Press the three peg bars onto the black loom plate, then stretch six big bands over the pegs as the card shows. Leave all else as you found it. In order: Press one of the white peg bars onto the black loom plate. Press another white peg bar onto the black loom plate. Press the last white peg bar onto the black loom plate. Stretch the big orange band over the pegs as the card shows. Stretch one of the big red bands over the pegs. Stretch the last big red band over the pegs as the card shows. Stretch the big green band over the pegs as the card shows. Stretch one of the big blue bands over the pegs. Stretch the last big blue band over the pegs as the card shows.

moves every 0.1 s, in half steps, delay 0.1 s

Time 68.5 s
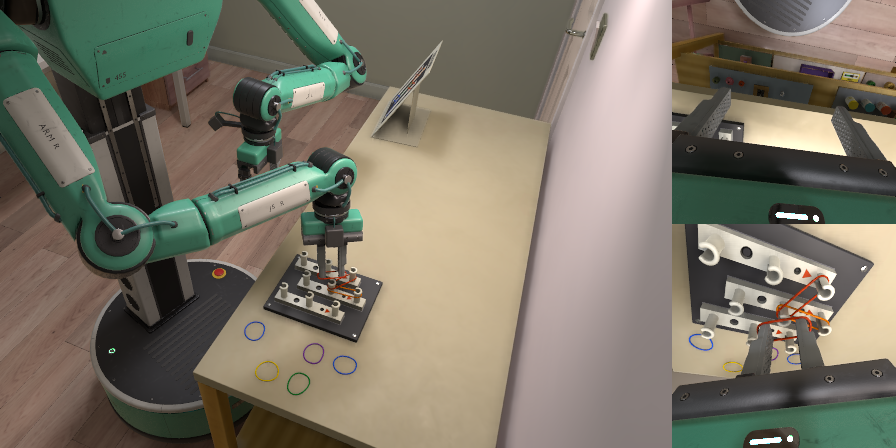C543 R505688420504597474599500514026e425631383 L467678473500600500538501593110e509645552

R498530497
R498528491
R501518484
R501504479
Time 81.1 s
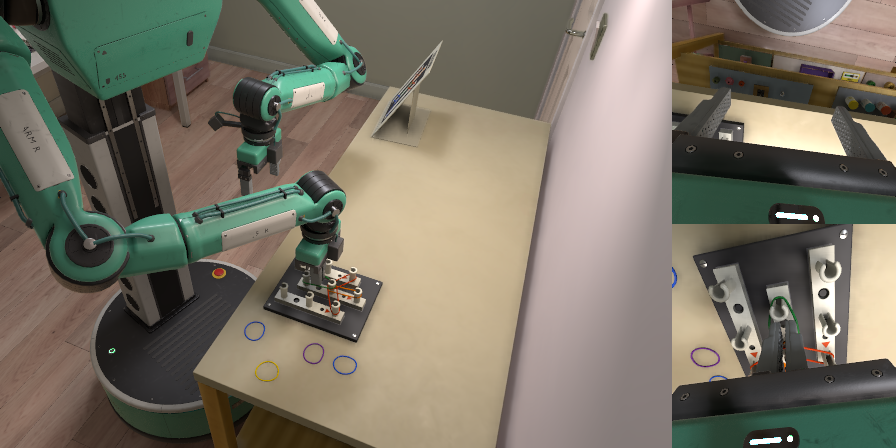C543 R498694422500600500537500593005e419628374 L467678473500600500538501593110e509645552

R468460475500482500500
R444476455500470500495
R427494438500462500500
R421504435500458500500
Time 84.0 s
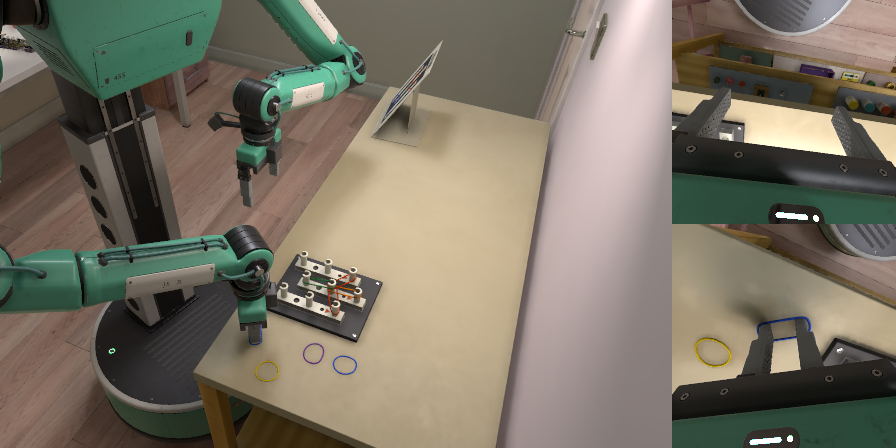C543 R469706397500600500483500599025e391622355 L467678472500600500538500593110e509645552

hold
R496486505e502492493
R498466507e501484489
R500438503e502474483
R505420509498498501500
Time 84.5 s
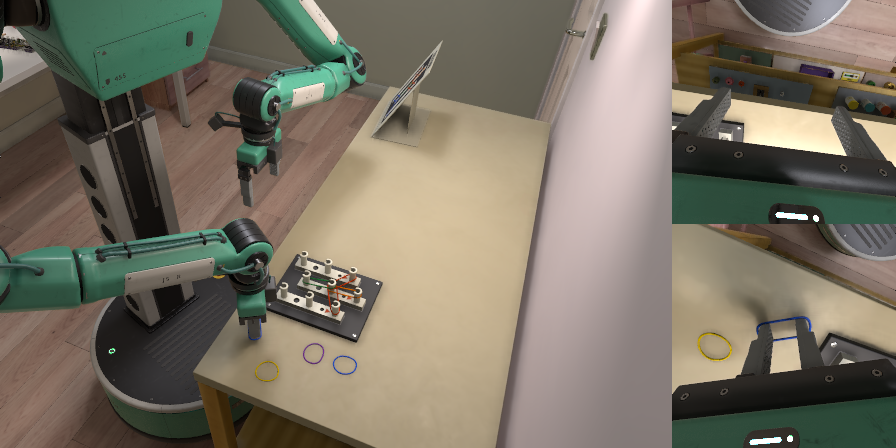C543 R469699398500600500483500599026e391619353 L467678472500600500538501593110e509645552

R522428528496486505500
R543450552494474512500
R560476567492466519500
R565494574490462520500
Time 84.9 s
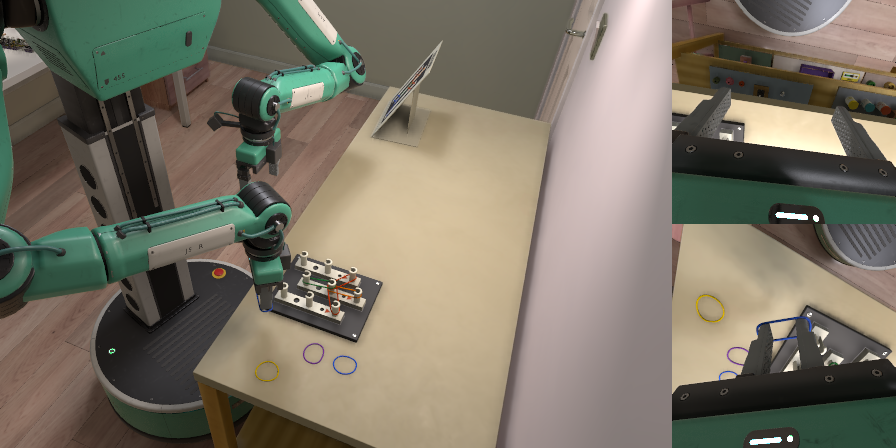C543 R476688405494600497470501595026e400616354 L467677472500600500538500593110e509645552

R561500572492462519500
R555500564492466516500e600492567
R542500551494474512500e578490558
R532500538496480508500e557492547
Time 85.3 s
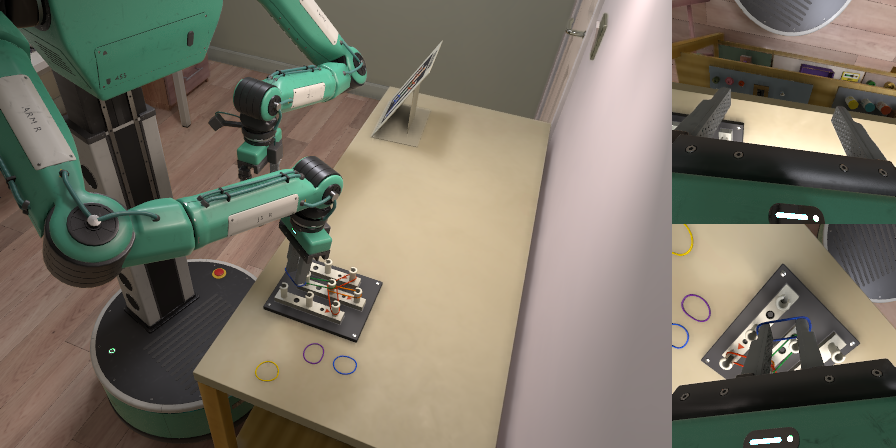C543 R490688421482597487444501583026e428615371 L467678473500600500538501593110e509645552

R520500525496486505500
R512500516498492504500
hold
R498498501
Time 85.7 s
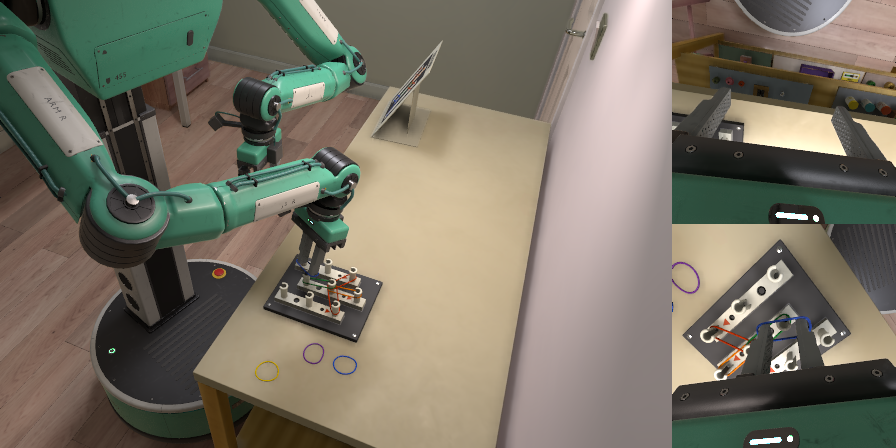C543 R493689425479597484439500579026e434615376 L467678473500600500538501593110e509645552

hold
hold
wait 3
R496500498
hold
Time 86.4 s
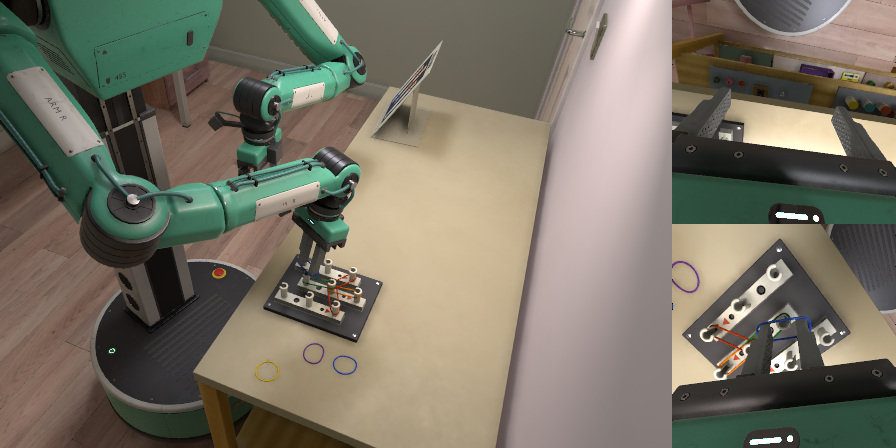C543 R493688425479597484439500579026e434615376 L467678473500600500538501593110e509645552

hold
hold
R500510500500498500500
R499522498
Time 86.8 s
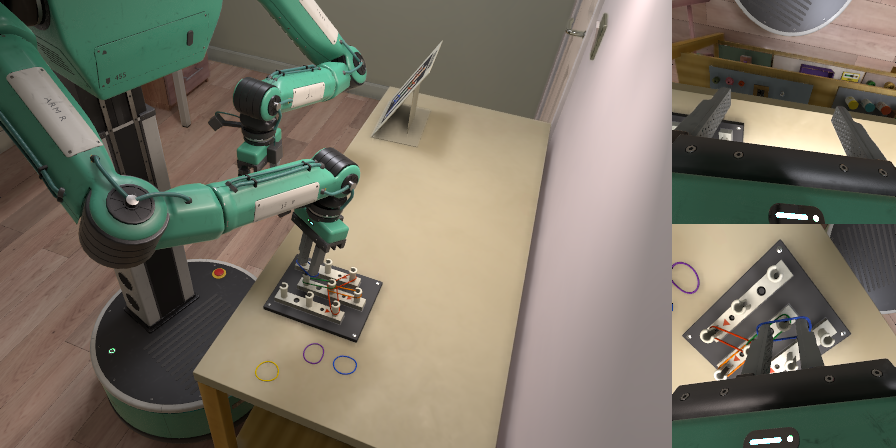C543 R493689424480597484438500579026e434615376 L467678473500600500538501593110e509645552

R496528498
R492526496
R485516491
R479504486
